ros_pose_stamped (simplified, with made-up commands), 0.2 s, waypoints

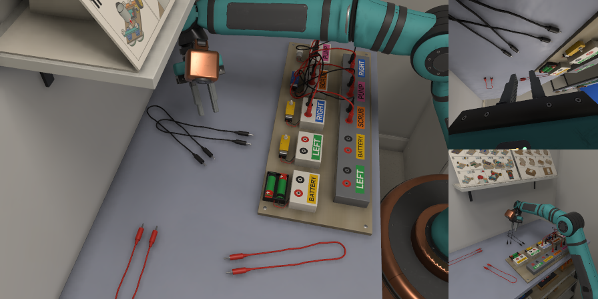R 824 -125 119, -21 62 -75, -95 -32 1, 25. Camera 797 587 852, -1 -63 -78, -100 1 0
pose: {position: {x: 0.8237, y: -0.1246, z: 0.1191}, orientation: {x: -0.759, y: 0.548, z: 0.287, w: 0.203}}
gripper: {position: 0.0253}

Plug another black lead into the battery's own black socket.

pose: {position: {x: 0.8417, y: -0.1048, z: 0.0506}, orientation: {x: -0.805, y: 0.444, z: 0.346, w: 0.188}}
